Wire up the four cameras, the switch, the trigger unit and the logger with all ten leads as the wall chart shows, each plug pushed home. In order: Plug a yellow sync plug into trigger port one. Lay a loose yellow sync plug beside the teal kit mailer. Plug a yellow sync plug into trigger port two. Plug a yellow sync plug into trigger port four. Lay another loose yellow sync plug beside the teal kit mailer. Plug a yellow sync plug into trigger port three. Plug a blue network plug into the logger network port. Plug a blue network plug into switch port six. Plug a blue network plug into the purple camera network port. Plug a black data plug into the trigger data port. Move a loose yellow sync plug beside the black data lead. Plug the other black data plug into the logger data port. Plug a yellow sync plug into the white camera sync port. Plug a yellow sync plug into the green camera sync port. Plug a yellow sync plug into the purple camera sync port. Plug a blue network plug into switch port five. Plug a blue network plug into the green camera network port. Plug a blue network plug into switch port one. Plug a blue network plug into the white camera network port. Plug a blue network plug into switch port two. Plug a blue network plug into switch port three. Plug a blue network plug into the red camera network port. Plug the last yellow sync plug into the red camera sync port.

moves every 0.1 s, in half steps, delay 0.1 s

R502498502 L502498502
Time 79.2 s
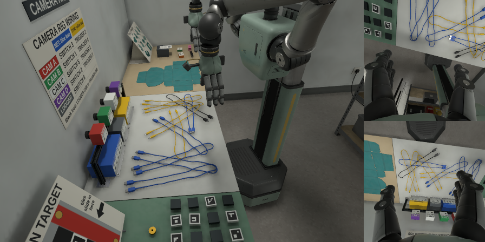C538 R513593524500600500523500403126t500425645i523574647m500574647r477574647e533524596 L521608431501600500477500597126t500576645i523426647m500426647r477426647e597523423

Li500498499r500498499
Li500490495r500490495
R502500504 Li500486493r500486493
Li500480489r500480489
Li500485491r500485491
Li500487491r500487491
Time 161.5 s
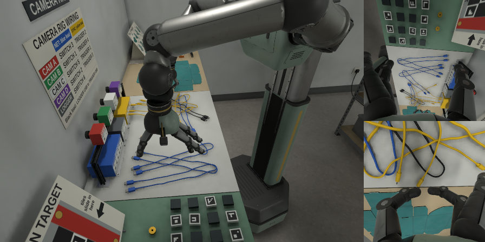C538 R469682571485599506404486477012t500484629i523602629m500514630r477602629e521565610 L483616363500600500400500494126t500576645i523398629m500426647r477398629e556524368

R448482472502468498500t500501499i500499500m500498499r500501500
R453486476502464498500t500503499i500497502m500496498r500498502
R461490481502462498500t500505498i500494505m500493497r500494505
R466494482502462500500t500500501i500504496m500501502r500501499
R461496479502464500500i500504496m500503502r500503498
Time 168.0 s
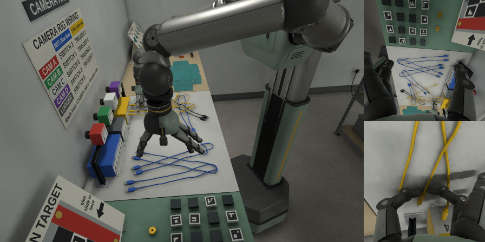C538 R425698551493599487515488402012t500485629i523603629m500514631r477602629e491582571 L483616363500600500400500494126t500576645i523398629m500426647r477398629e556524368

hold
hold
hold
R498498500
R494496501t500501501m500499501
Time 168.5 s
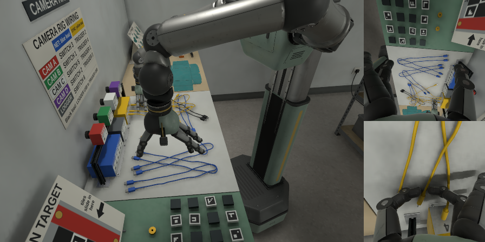C538 R425698551493599487515488402012t500484629i523603629m500514630r477602629e491582571 L483616363500600500400500494126t500576645i523398629m500426647r477398629e556524368

Rt500505500m500496500
Rm500495500
Rt500505500m500495500
Rt500504500m500495500
Rt500504500m500495500
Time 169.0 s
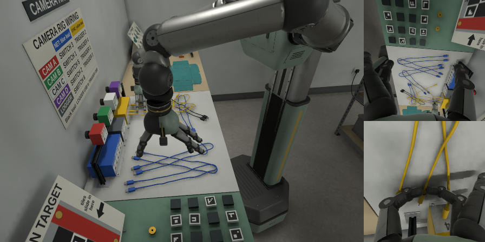C538 R424698551493599487515488402003t500489629i523603629m500510631r477602629e490582570 L483616363500600500400500494126t500576645i523398629m500426647r477398629e556524368

Rt500500499m500498499
Rt500503497i500497502m500494496r500497503
R504496500i500494505m500493496r500495505
R508478501t500504498i500494505r500494505
R512458500i500494505m500493496r500494505
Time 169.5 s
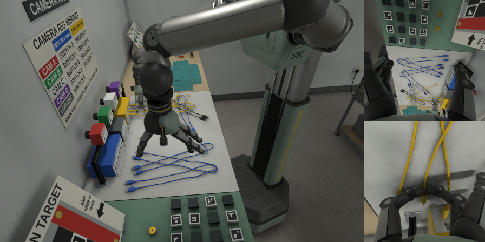C538 R424698551493599487515488402000t500490629i523600631m500508631r477600631e490582570 L483616363500600500400500494126t500576645i523398629m500426647r477398629e556524367

R514446496i500494505m500494497r500494505
R512442486504498500500t500503499i500493505m500496498
R515436462512498500500i500496503r500500499
R518440437520496500500t500503498r500501499
R521476423524496499500i500499500r500500499
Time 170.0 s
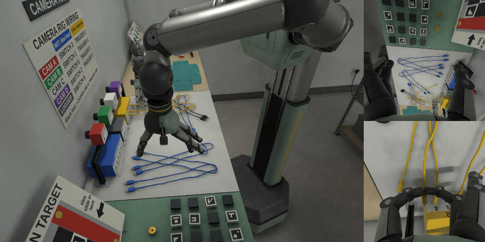C538 R427684547493599491516492402000t500490629i523591638m500507631r477592638e492574578 L483616363500600500400500494126t500576645i523398629m500426647r477398629e556524367

R519518423524496499500m500494497r500495503
R507542447518498500500t500503498i500497502r500493504
R493544473508498501500i500494504r500493504
R483536490m500495497r500493504
R482524498i500497501m500494497
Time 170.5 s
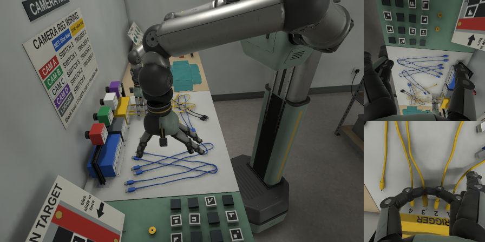C538 R428688532493599508519509402000t500490629i523588640m500507631r477587641e486577563 L483616362500600500400500494126t500576645i523398629m500426647r477398629e556524367

R490510499t500502499i500500499m500496498r500499501
Ri500501499r500503499
Ri500502499r500504498
Ri500502499r500503498
hold
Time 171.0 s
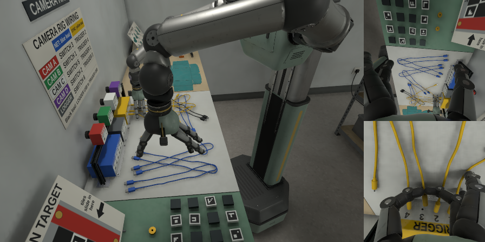C538 R425691532493599507519509402000t500490629i523586641m500507631r477586641e485580558 L483616362500600500400500494126t500576645i523398629m500426647r477398629e556524367

hold
R502498500502500500500
hold
R502498500500504500500
R500500502500508498500
R500502500500510496500
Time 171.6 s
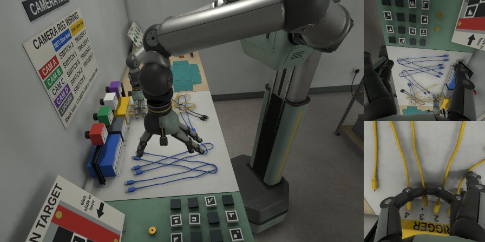C538 R425691532493599508518509402000t500490629i523587640m500507631r477587640e485580558 L483616362500600500400500494126t500576645i523398629m500426647r477398629e556524367

R500504498500512496500t500503498i500501500m500495497r500501499
R500504498501512496500i500499500r500499500
R500502500501510496500i500497502m500494496r500497502
R500502500500510496500t500504498i500495503m500493496r500495503
R498504502500512496500t500505497i500493504m500492495r500495503
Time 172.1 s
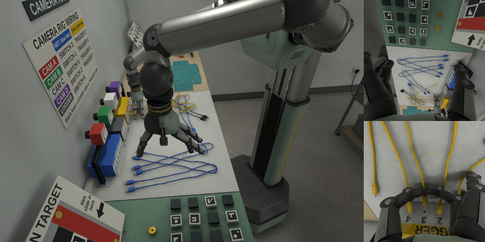C538 R425693531498600509510509401000t500490629i523587640m500507631r477587640e484582551 L483616363500600500400500494126t500576645i523398629m500426647r477398629e556524367

R498504500502512498500i500495503m500491495r500494503
R498504502502510498500i500495502
R498504502502508498500r500494503
R499504504i500495502
Ri500494503
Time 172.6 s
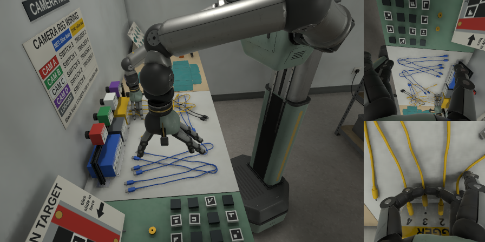C538 R424693531502600508502508400000t500490629i523583642m500507631r477582643e484584544 L483616362500600500400500494126t500576645i523398629m500426647r477398629e556524368

hold
hold
hold
R493502509504502503500
R489500509506502503500
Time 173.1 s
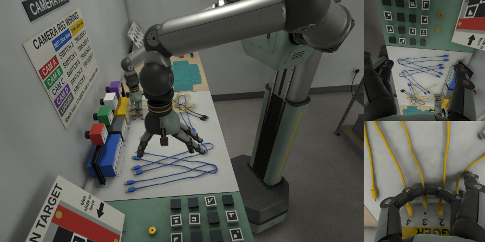C538 R424693531502600507502507400000t500490629i523583643m500507631r477582643e484584544 L483616362500600500400500494126t500576645i523398629m500426647r477398629e556524368

R487500510506502503500
R485500510
R485500508
R504500501500500500500
hold
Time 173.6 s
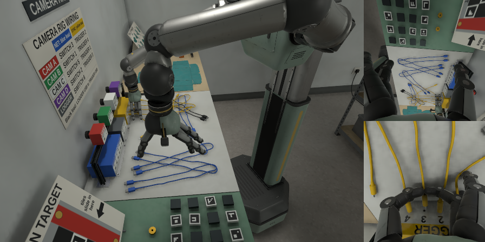C538 R422693531501600509505508400000t500490629i523582643m500507631r477583643e484585540 L483616362500600500400500494126t500576645i523398629m500426647r477398629e556524368

hold
R503500506502504500500
hold
hold
R511500505
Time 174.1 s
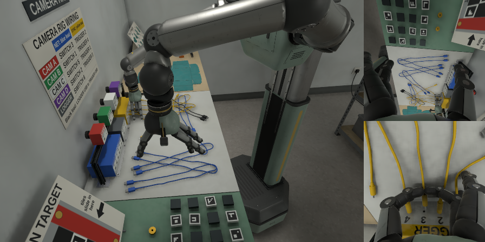C538 R423693531502600508506508400000t500490629i523580644m500507631r477581643e484584543 L483616362500600500400500494126t500576645i523398629m500426647r477398629e556524368

R519500506
R523502505
R523502503
R518500502
hold
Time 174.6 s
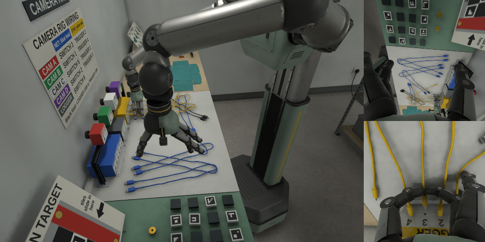C538 R426693531502600508504507400000t500490629i523579645m500507631r477580644e484583549 L483616363500600500400500494126t500576645i523398629m500426647r477398629e556524367

hold
hold
hold
R504500503
R499498504
R494498503
